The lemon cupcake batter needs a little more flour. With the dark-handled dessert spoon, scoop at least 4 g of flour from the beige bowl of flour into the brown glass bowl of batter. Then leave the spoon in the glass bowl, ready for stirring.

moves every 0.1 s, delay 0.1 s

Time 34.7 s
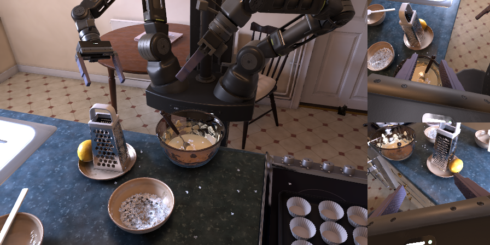C535 R436621475537558427421479443110e468546576 L498599443436576488514527595049e616566488

hold
hold
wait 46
done
